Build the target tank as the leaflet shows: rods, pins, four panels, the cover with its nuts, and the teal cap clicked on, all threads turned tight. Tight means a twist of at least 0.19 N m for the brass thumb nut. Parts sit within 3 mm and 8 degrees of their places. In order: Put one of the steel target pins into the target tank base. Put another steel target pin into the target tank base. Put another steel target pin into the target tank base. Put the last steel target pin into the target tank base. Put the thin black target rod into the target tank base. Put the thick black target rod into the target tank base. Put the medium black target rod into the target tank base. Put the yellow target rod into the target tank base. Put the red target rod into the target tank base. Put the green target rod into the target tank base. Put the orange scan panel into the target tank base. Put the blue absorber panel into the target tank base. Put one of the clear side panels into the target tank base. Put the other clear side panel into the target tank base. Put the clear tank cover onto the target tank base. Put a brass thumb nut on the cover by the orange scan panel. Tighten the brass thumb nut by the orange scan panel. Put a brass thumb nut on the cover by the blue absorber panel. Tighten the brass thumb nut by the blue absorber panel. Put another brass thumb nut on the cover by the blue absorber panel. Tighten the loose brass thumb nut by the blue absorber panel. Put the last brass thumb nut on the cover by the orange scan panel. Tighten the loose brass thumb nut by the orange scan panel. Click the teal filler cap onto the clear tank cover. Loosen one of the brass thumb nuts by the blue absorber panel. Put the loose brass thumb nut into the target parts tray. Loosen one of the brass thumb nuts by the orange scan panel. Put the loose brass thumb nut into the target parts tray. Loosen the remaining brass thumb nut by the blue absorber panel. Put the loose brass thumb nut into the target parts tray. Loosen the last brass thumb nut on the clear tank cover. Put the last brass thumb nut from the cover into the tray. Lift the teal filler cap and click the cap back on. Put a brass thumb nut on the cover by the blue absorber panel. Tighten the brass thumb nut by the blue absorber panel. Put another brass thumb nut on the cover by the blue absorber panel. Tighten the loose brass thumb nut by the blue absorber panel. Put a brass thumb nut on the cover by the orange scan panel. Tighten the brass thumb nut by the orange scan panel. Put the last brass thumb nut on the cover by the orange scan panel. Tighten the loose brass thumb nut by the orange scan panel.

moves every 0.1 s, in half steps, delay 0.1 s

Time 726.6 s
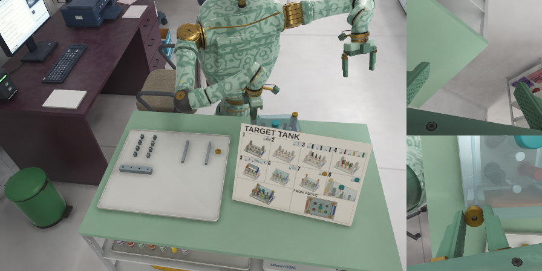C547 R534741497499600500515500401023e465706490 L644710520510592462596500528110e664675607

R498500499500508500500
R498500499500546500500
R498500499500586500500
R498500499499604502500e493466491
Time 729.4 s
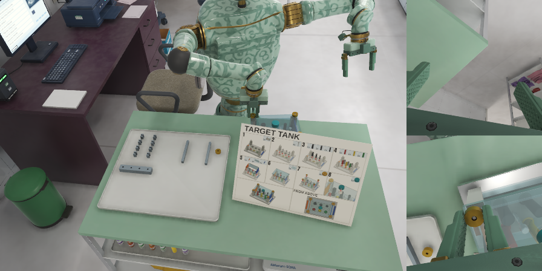C547 R533741497499600499599501484022e467659489 L643710520511592463596500528110e664675607

R500498500500558500500
R500498500500532500500
R500498500500510500500
hold
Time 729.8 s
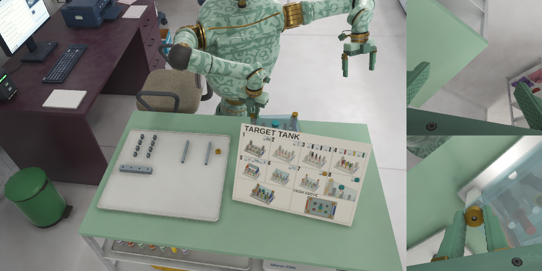C547 R533741497499600499587501451022e468655490 L643710520510592463596500528110e664675607

hold
R500498500500500500514
hold
hold
hold
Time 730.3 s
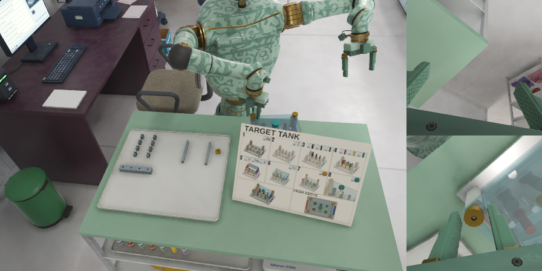C547 R533741497499600499587501451036e468655490 L644710520510592463596500528110e664675607

R499500502500474500500
R499500502500430500500
R498500499500400500500
R498500499500390500500
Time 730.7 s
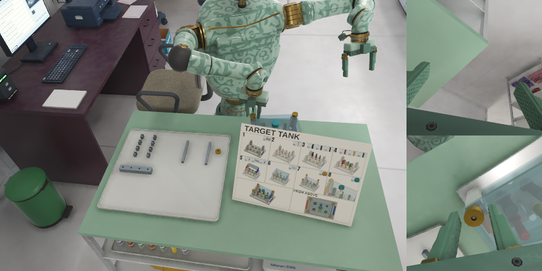C547 R533741497499600499596501473036e467658489 L644710520510592463596500528110e664675607

R500500500500388500500
R499500502500388500500
R499500502500390500500
R499500502500390500500
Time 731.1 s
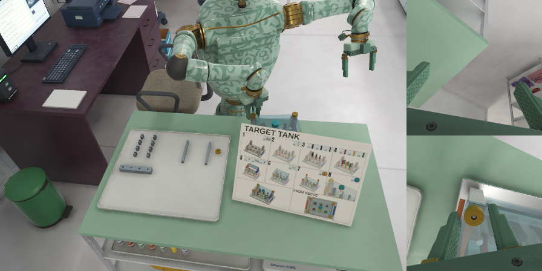C547 R533741497499600500585501553036e465666487 L644710520510592463596500528110e664675607

R500500500498388499500
R500500500498390499500
R499500502499390502500
R499500502499390502500e494538498
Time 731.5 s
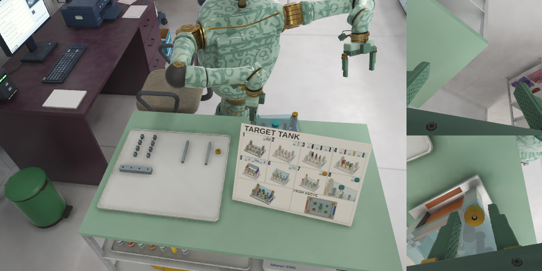C547 R533741497499600500518500598036e463673486 L644710520510592463596500528110e664675607

R500500500500390500500
R498500499498388499500
R499500502498388499500
R499500502500390500500
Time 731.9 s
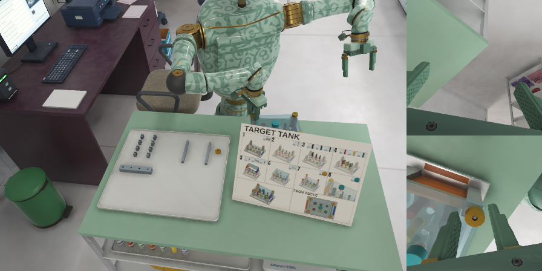C547 R533741497499600500439499579036e462681486 L643710520510592462596500528110e664675607

R499500502500390500500
R500500500500390500500e501540503
R500500500498390499500
R500500500498390499500
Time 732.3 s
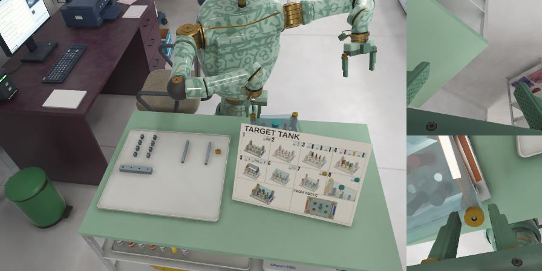C547 R533741497499600500400499509036e462688486 L644710520510592463596500528110e664675607

R499498502500390500500
R499500502500388500500e506540507
R500500500498392499500
R500500500498394499500
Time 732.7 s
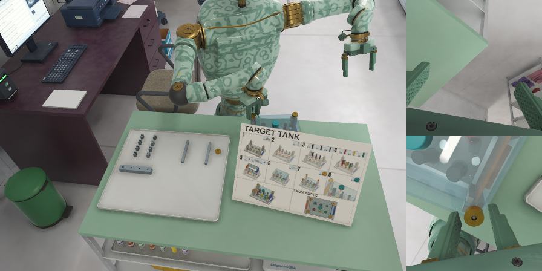C547 R534741497499600500426499432036e463696487 L644710520510592462596500528110e664675607

R499500502500404500500
R499500502500418500500e508530508
R500500500500436500500
R500500500500454500500
